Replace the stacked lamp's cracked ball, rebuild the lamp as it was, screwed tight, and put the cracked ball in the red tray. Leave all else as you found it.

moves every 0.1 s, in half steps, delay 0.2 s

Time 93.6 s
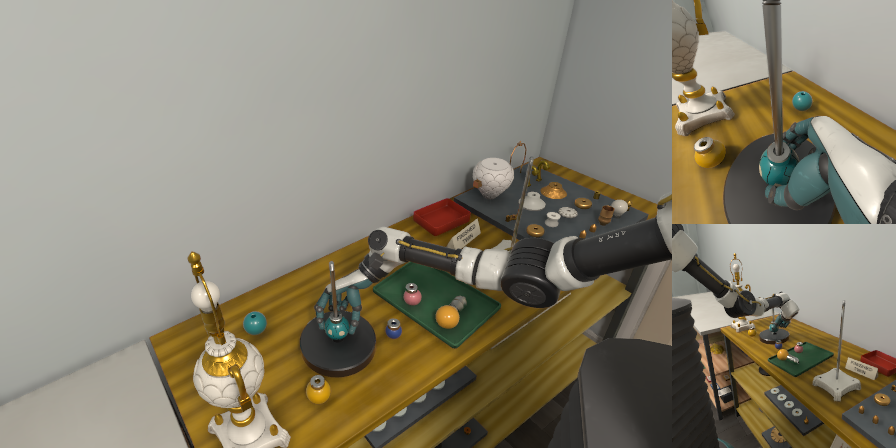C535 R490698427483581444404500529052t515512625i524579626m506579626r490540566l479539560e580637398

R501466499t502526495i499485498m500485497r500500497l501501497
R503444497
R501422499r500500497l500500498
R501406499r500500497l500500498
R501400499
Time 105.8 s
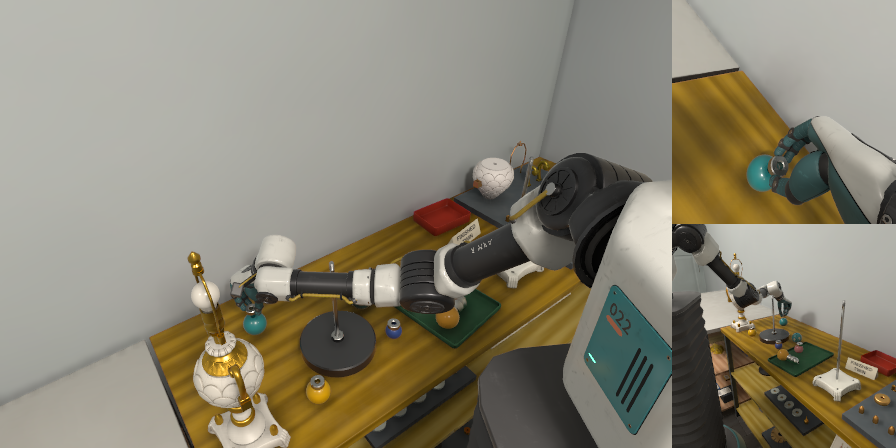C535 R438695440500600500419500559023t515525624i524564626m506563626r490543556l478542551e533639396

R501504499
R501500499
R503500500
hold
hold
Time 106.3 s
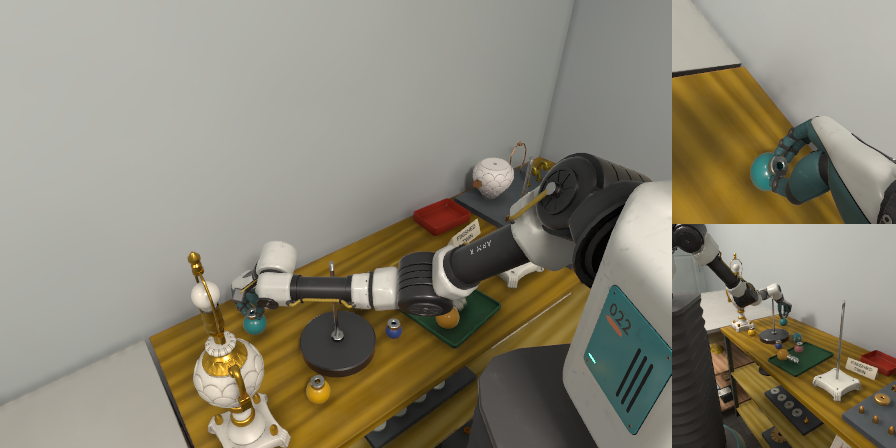C535 R438698440500600500419500559023t515525624i524564626m506563626r490543556l478542551e532639395

hold
R503494497500504500500t500506499i499496499m500497499
R503496497500508500500t500501500i500499500m500499500
R500496497500510500500t500498500i500502500m500502500
R501496499500510500500t500496500i500505500m500505500
R504498498497514503500t500490499i500513499m500513499r500499502l500499501
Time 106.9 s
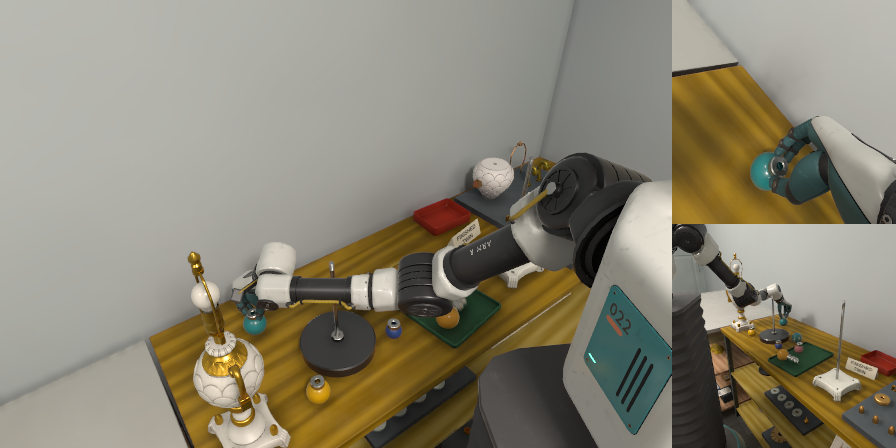C535 R438698440500600500422500562025t514524625i524564626m506563626r490543556l478542551e532639395

R506502500492520506500t500479499i500523499m500524499r500497503l500499504
R506504500485530513500t501479500i500524500m500525500r500498506l500499503
R506506500481538518500t501486500m500517500r500499504l501499506
R507508501481542518500
R507508501481544518500t500499500r500500502
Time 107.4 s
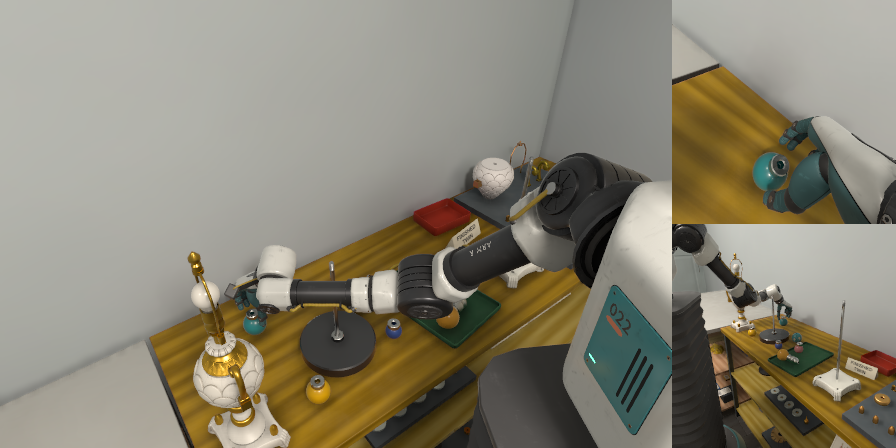C535 R438699441492599493436501577072t515503624i524590626m506590626r490540560l478540554e532640394

R507510498480546519500r500500502l500500502
R507510498480546519500r500500502
R506508500480544519500r500500502l500499501
R506508500480544519500r500500502
R507510498481540518500r500500502
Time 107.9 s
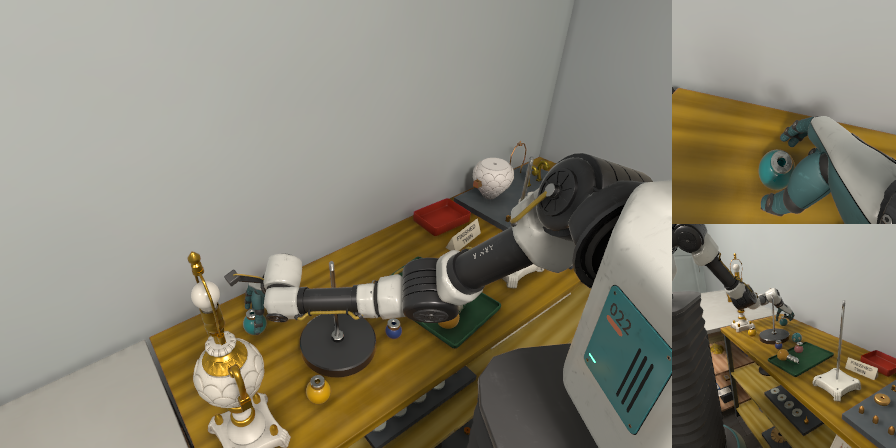C535 R439703441470594482472509596078t515500624i524593626m506593625r490540564l479540559e534641393

R507512498485534513500
R504514498492522509500
R501514496496510504500
R501510496
hold
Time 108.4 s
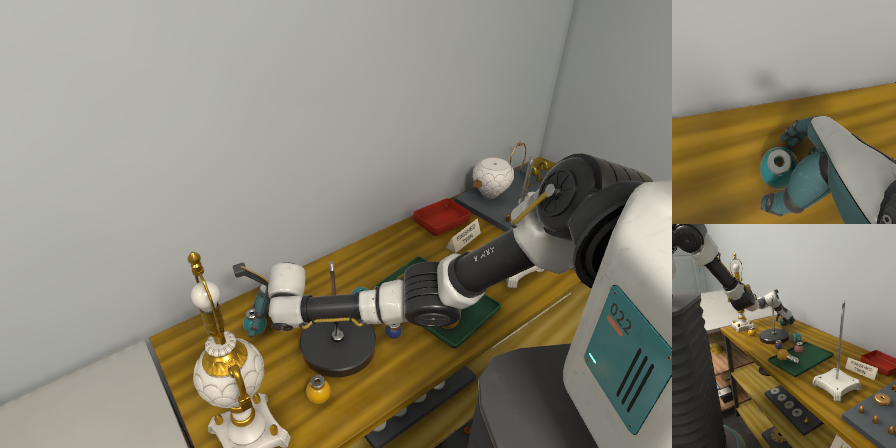C535 R439707441453586481499521598078t515500624i524593626m506593625r490540566l479539559e534642392

R501498499
hold
Rt500506500i500495500m500494500
Rt500512500i500489500m500488500
Ri500489500m500488500
Rt500511500i500489500m500488500
Rt500505500i500490500m500495500
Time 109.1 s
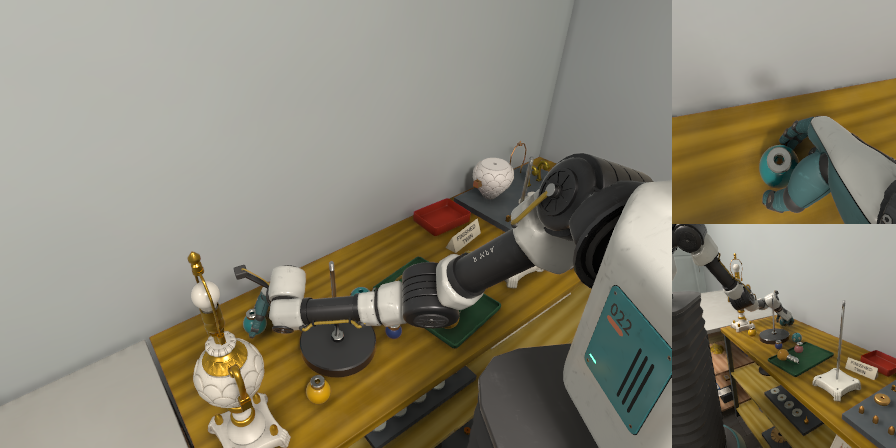C535 R439708441452586481500521598059t515510625i524584626m506583625r490540566l479539559e534642391

Rt500497500i500495500m500499500
Rt500504499i500499499m500498499
Rt501517498i499496499m500493498r500500498l500501498
Rt502527495i499491498m500489497r500500497l501500497
Rt502526495i499489498m500488497l501501497
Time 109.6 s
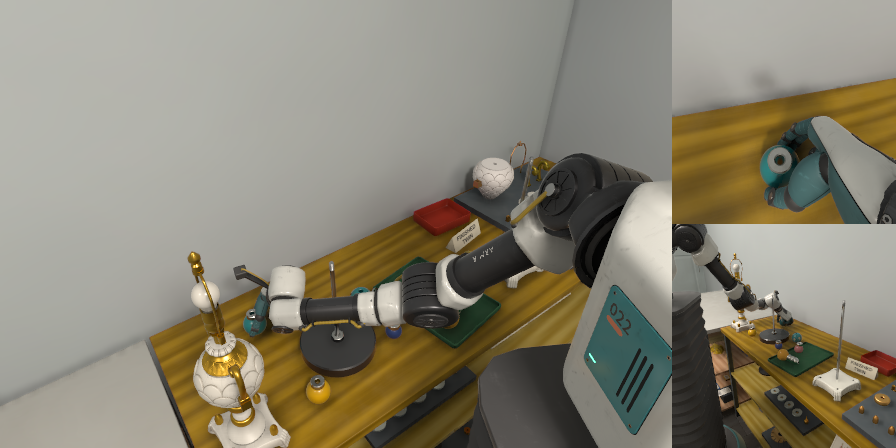C535 R439708441452586481500522598052t515511624i524579625m506578625r490540566l479539559e534642391

R503492497t502526495i499486498m500485497r500500497l501501497
R501482499r500500497
R503472500l500500498
R503466500r500500497l500500498
R503468497
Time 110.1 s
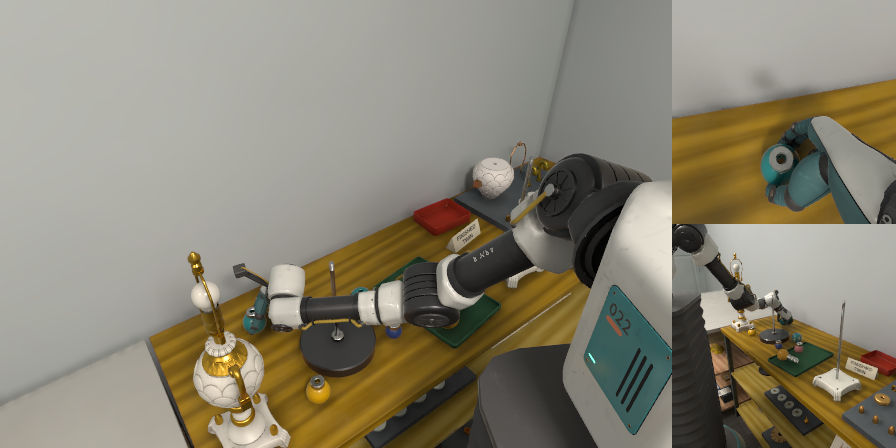C535 R439706441452586481500521598049t515514624i524578625m507578625r490540561l479540555e534642391

R503476497t502527495r500501497l500501498
hold
hold
Rr499501499l500501499
R501494499
R501482499
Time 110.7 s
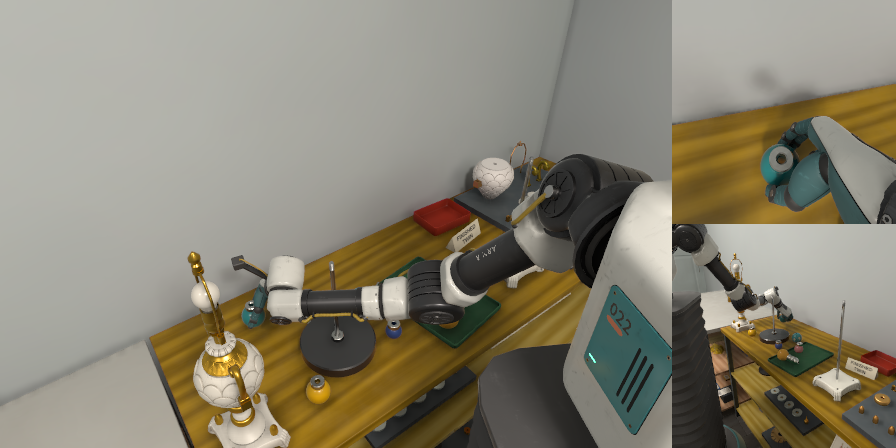C535 R439702441452586481500521598049t515514624i524578625m507578625r491541557l479541552e536643393

R501466499r500501499l500500499
R502444491500494500500
R502424486500488500500
R501404479500486500500
R500396476500482500500
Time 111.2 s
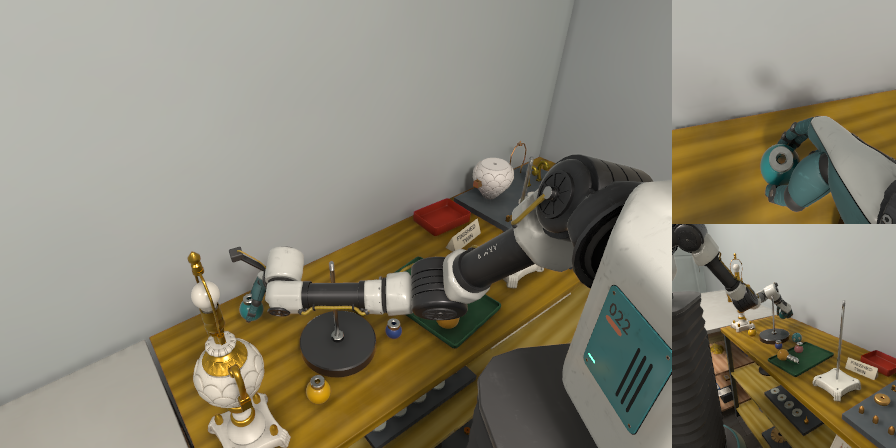C535 R439691439453586479496521598049t515514624i524578625m507578625r490542556l478542551e540642397

R500400476500482500500
R501416479500484500500
R499436483500488500500
R500460489500492500500
R500480494
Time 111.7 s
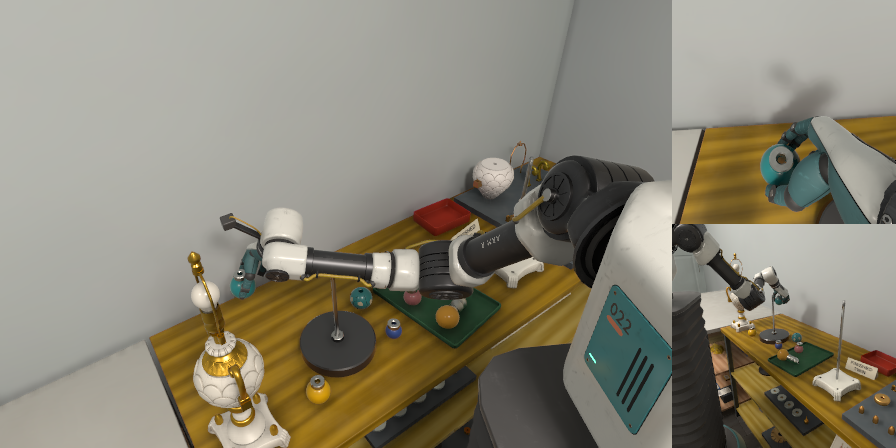C535 R439669434456586474483521596049t515514624i524578625m507578625r490543556l478542551e543639404

hold
hold
hold
B497499498
B488498492
B476495484
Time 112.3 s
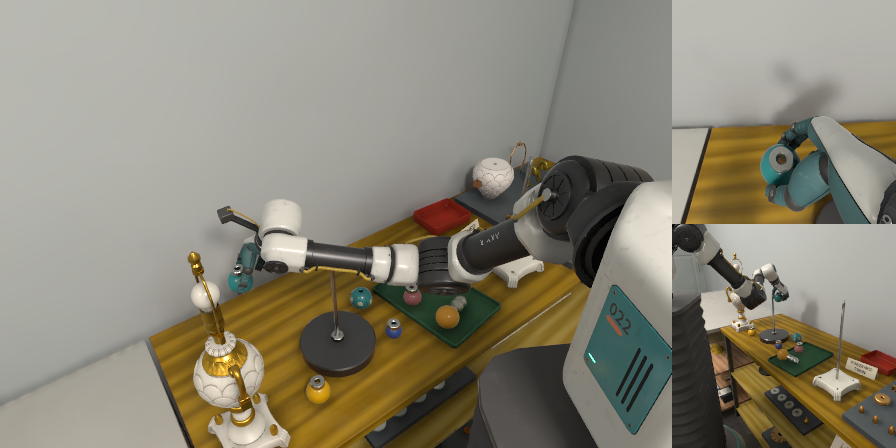C535 R438666433457586472481521596049t515514624i524578625m507578625r490543556l478542551e542638405

B464493477
B454491471
B448490467
B447490465
Rt503527495i498487498m499485496 B448491466
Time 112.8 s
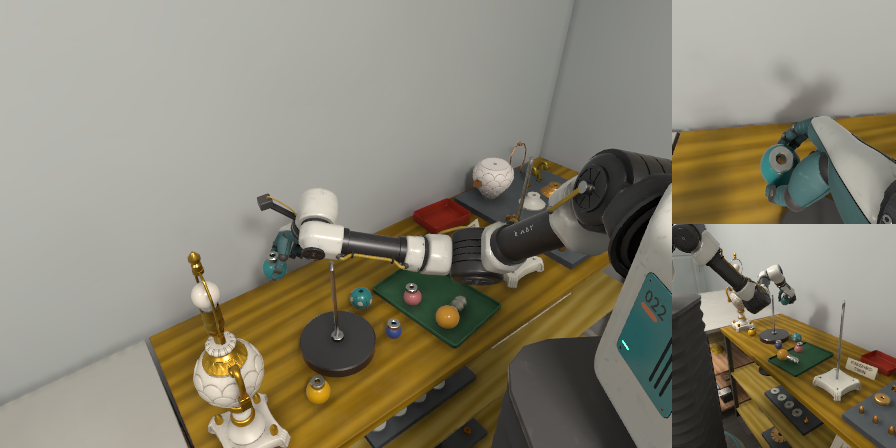C535 R461667446456586475487521597049t515514624i524578625m507578625r490543556l478542551e565638412

B454492470
B463493475
B473495481
B485497490
hold
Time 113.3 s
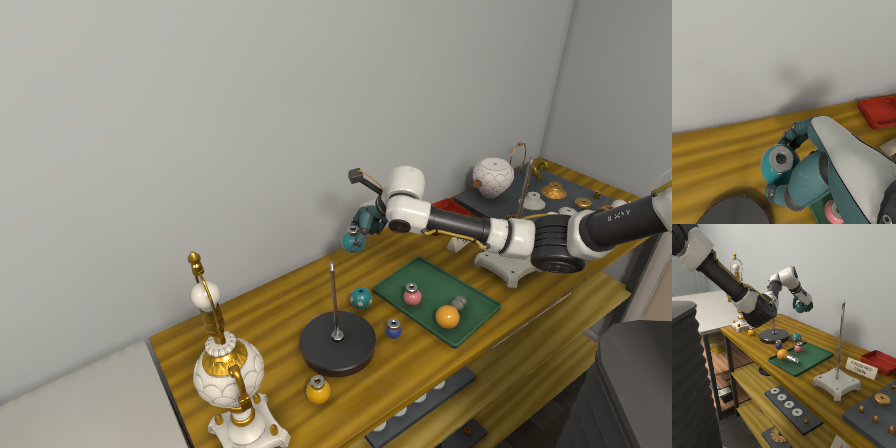C535 R508666466452586481499521598049t516514624i524578625m506577625r490543556l478542551e604638418

hold
hold
hold
R508492500
hold
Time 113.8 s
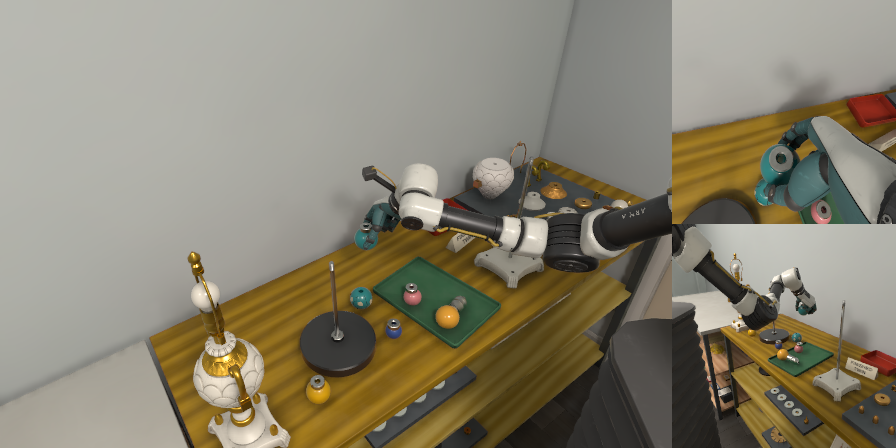C535 R509667467452586482501521598049t516514624i524578625m506577625r490543556l478542551e606638419

hold
hold
Rt501527494
hold
R500492494
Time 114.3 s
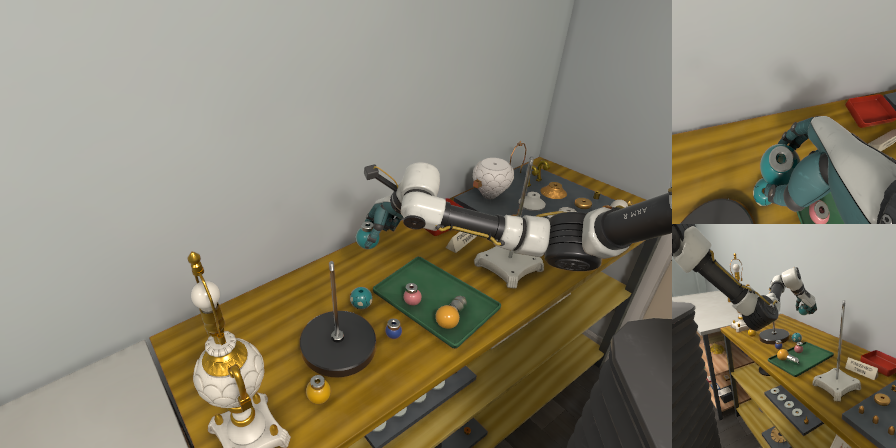C535 R510666467452586482500521598049t516514624i524578625m506577625r490543556l478542551e606638419

R497486486500498500500
R489474471500496500500
R478462456500494500500
R469450442500492500500
R465442429500492500500
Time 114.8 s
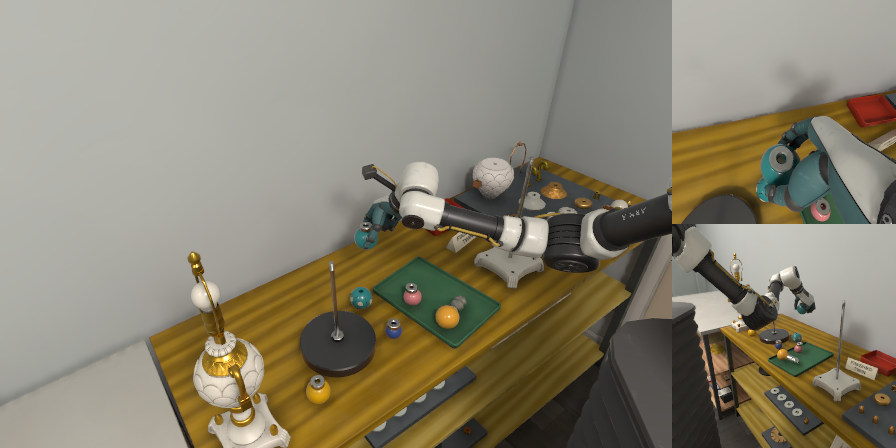C535 R509664464453586481499521598049t516514624i524578625m506577625r490543556l478542551e605639418

R463438425500492500500
R462438424500490500500t500527495
R463440425500490500500
R465442426500490500500
R465442429500490500500
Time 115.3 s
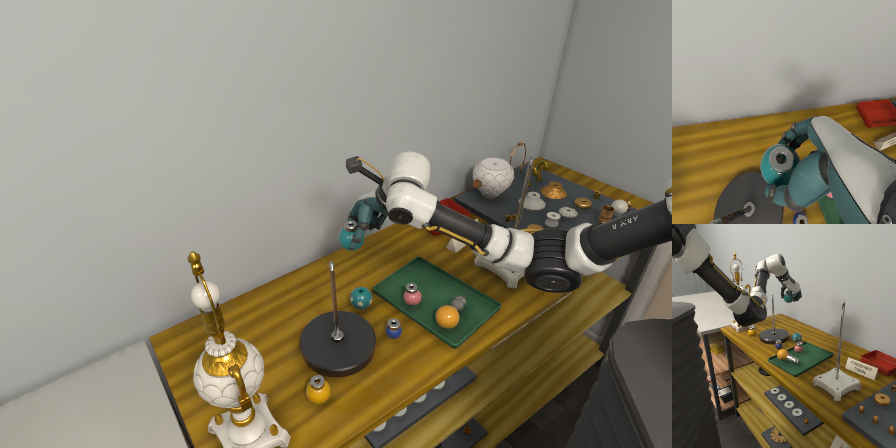C535 R500650446454586477492521597049t515514624i524578625m506577625r490543556l478542551e592640407

R469448436500492500500
R477464449500494500500
R483484462500494500500
R491504478
R498516487
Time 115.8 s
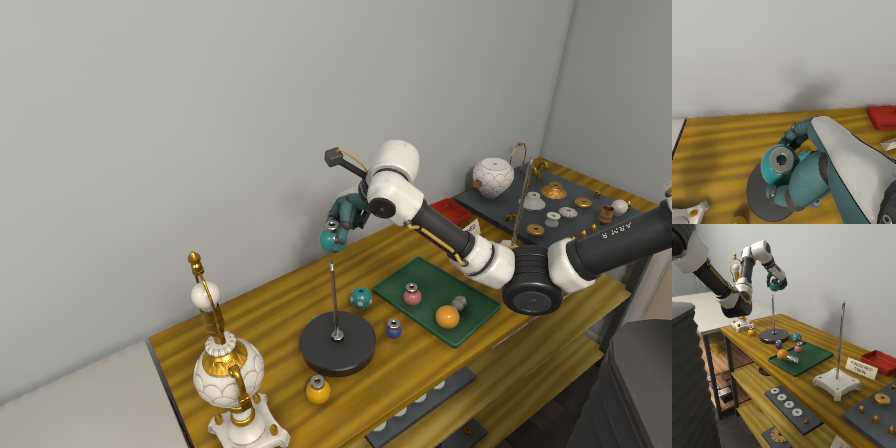C535 R490637428456586474484521596049t514514624i524578625m506577625r490543556l478542551e576638392

R503514494
hold
hold
R500496497
Rt503527494m500485495
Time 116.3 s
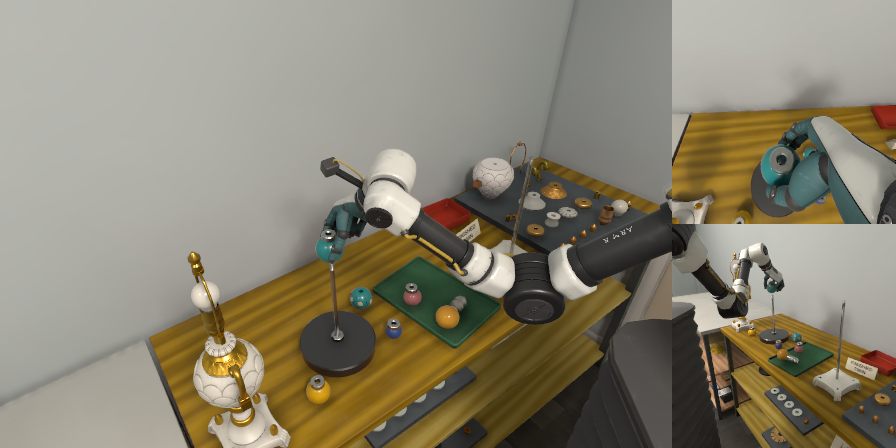C535 R489640426457586473483521596049t514514624i524578625m506577625r490543556l478542551e577639390

hold
R504500498
R504510501
R503520500
R501524499
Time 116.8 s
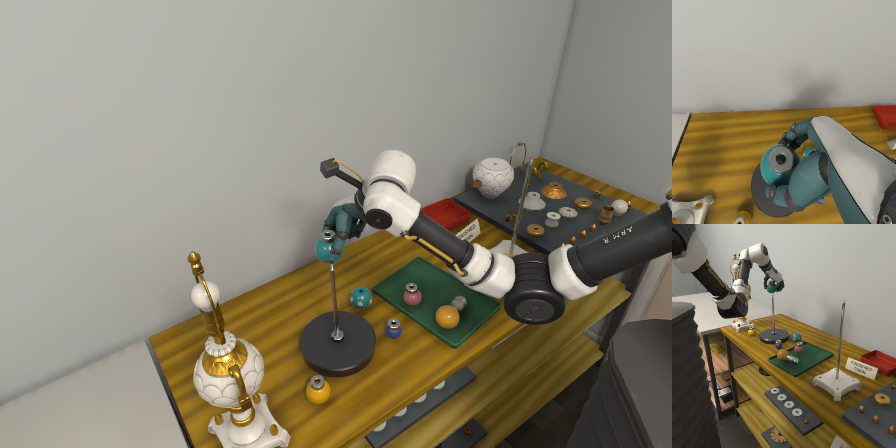C535 R489641426457586473483521596049t515513624i524578625m506577625r490543556l478542551e577639390

R501528499
R503528497
R501526496
R500528497
R500528497
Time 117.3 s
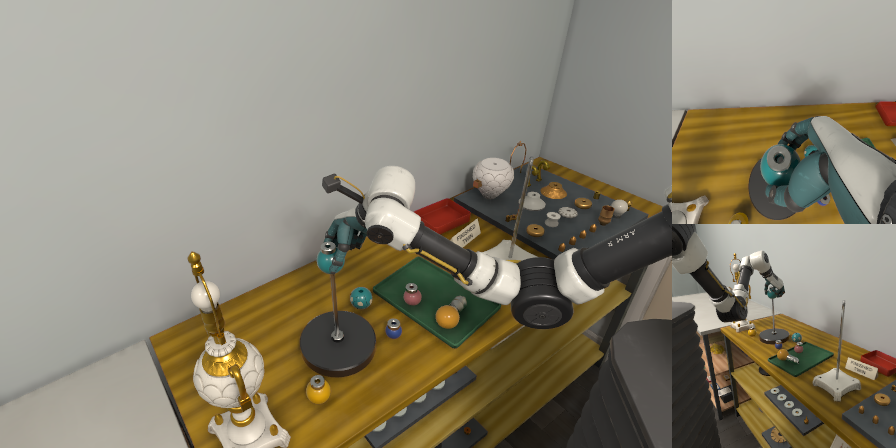C535 R489649426457586473483521596049t515513624i524578625m506577625r490543556l478542551e580642390

R501528496
R503528497
R501528499
R501538499
R500552497
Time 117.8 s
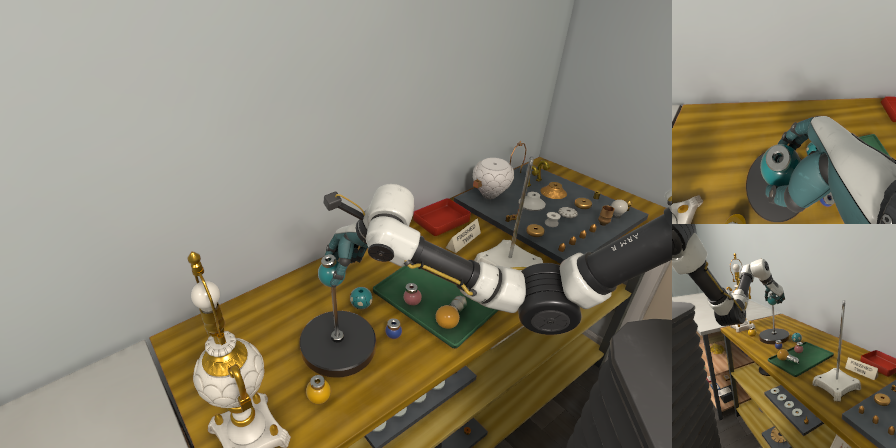C535 R489658426457586473483521596049t515513624i524578625m506577625r490543556l478542551e584644389

R500562497
R501564499
R501568499
R500568497
R500570497
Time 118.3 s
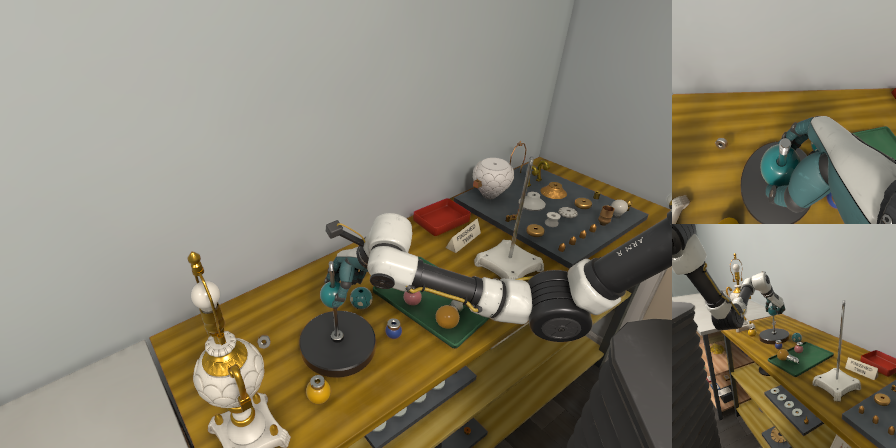C535 R489674426457586473483522596049t515513624i523578625m506577625r490543556l478542551e588647387

R500568497
R500560497
R500550497
R501536499
R500520497
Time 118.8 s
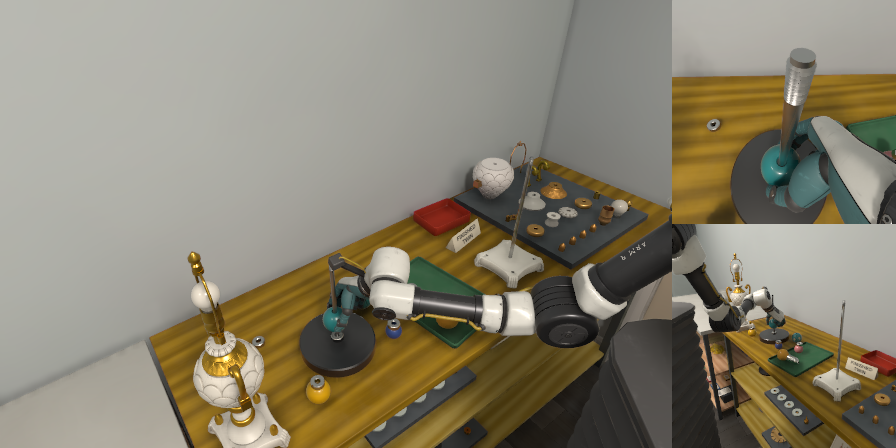C535 R489695426457586473483522596049t514513624i523578625m506577625r490543556l478542551e590649385

R500508497
R500500497
hold
hold
R500496500500496500500t503521497i499491499m500489497
R500496500500492500500t501507500i500497500m500496500
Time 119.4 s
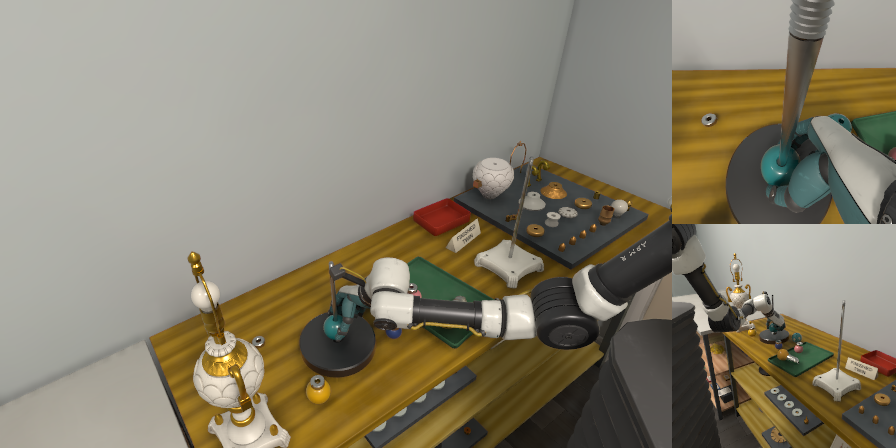C535 R489698426457586473483521596049t514513624i523578625m506577625r490543556l478542551e590649384

R499496499501490501500t500499500i500501500m500501500
R500494500501492501500t500497500i500503500m500503500
R507484501t500496500i500505500m500505500
R514470505500502500500t501488500i500513500m500514500r500500503l500499504
R526452513500506500500t501491500i500511500r500499504l500499503
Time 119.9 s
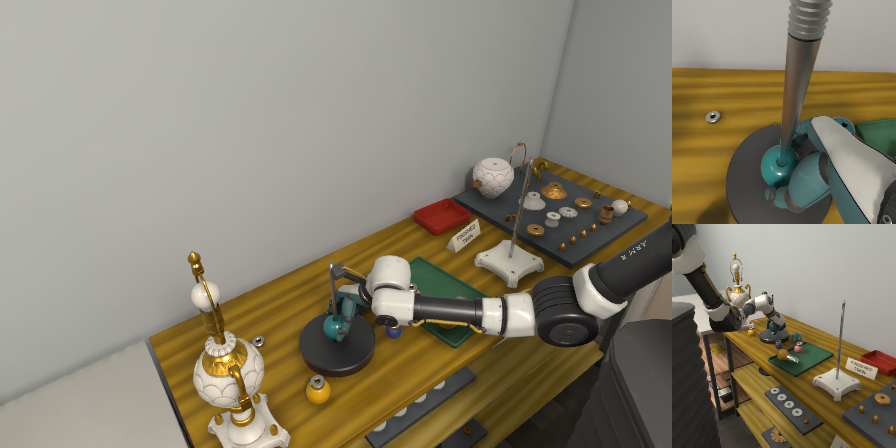C535 R489698426458586471477521595053t514511624i524579625m506579625r490543556l478542551e590649385

R538438521500508500500t501495500i500507500m500508500r500498507l501498506
R548436533499506499500m501501500r500499504l500499503
R554440545500504500500r500500504l500500503
R559452557500502500500r500500502l500500502
R561462564r500500502
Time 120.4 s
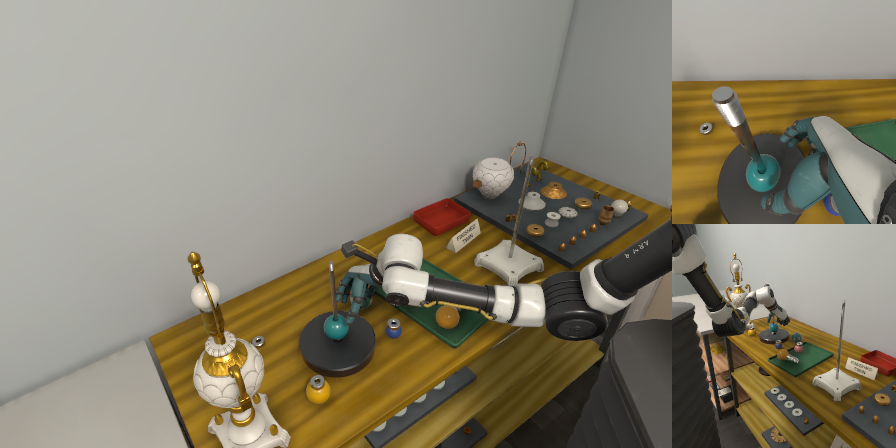C535 R497686432457586472481521596075t515502624i524591625m506592625r490541562l478540556e597650391

R561466567r500500502
R563468567r500500502l501500501
R565468568r500499501
R562468568
R561470567l500499501
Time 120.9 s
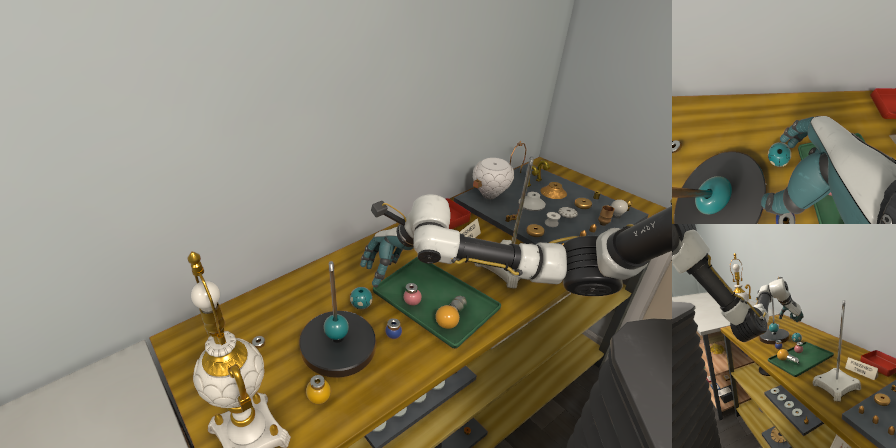C535 R513676450456586473482521596074t515502624i524591625m507591625r490541565l478540558e615645413

R556472560
R543478545
R524484527
R509490511
R501494501
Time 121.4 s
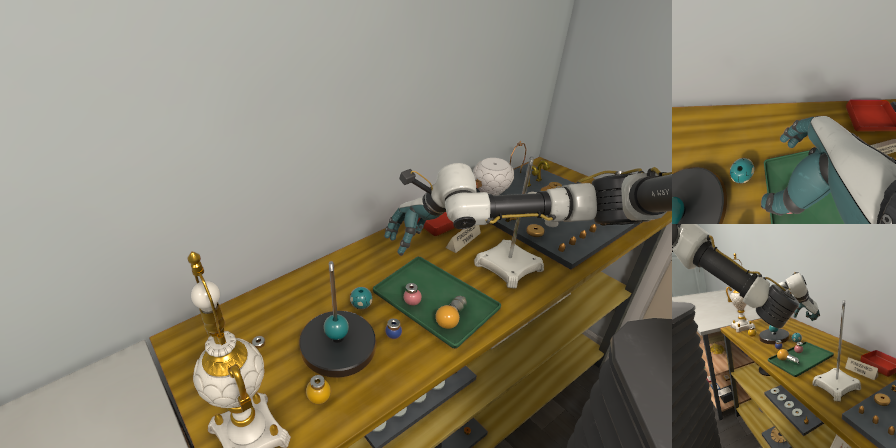C535 R528669467456586473482521596074t515502624i524591625m507591625r490540566l478539560e633623435

hold
hold
hold
hold
R500498500
hold
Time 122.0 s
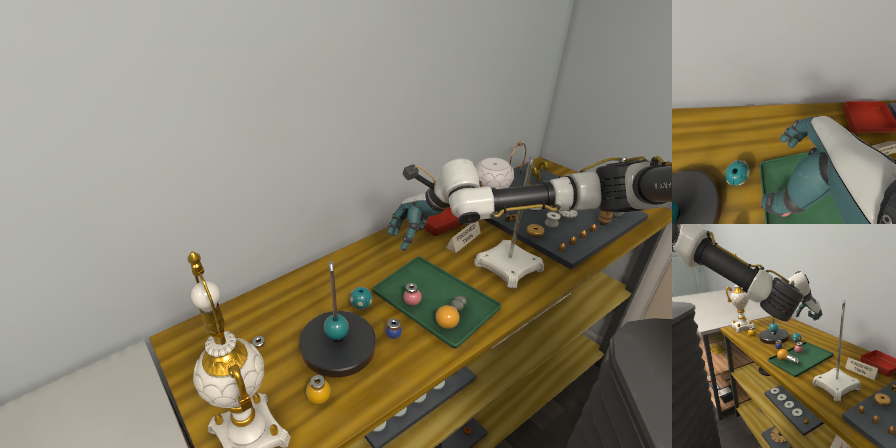C535 R529668469456586473482521596074t515502624i524591625m507591625r490540566l478539560e635620438

hold
hold
B502500504
B509501515
R499498499 B519502530
B529503544
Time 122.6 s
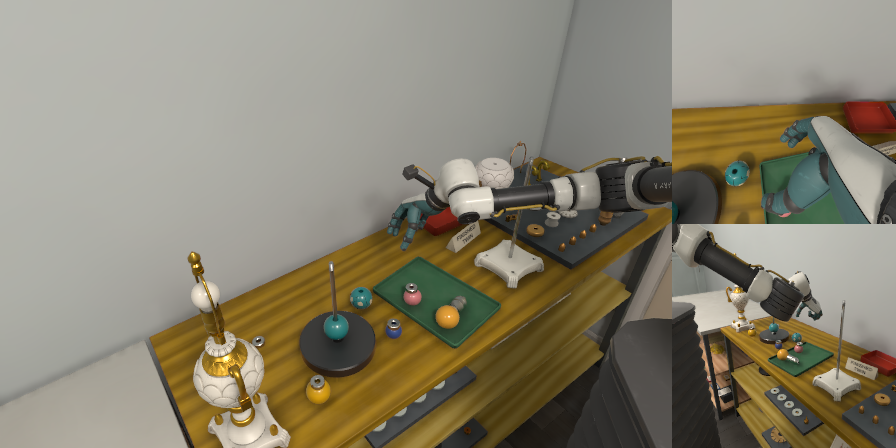C535 R529668468456586473482521596074t515502624i524591625m507591625r490540566l478539560e634620438

B537503556
B542504565
B543505568
B544506569
B541505563
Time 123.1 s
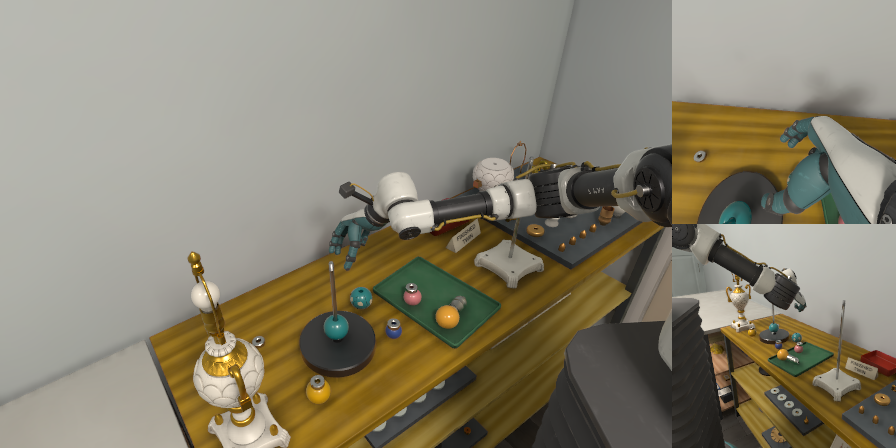C535 R488669450462586465465522591074t515502624i524591625m507591625r490540566l478539560e597621437

B535504555
B527503544
B518502530
B509501514
hold
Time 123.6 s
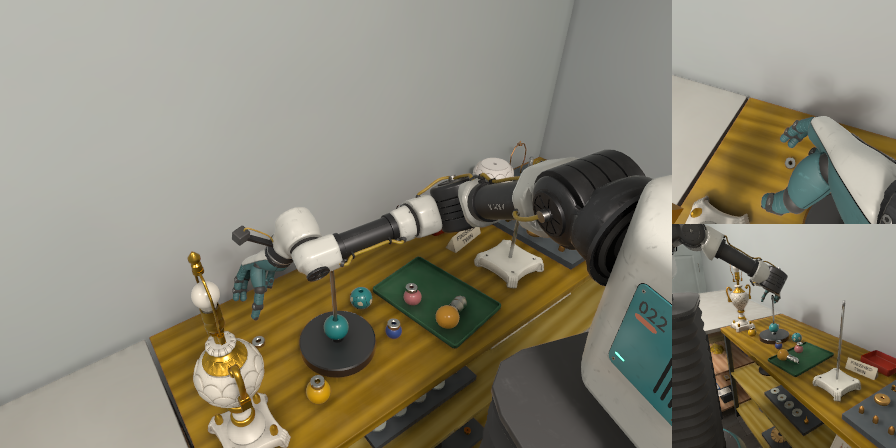C535 R442669415471586458446521581074t515502624i524591625m507591625r490540566l478539560e552619429

hold
hold
hold
hold
hold
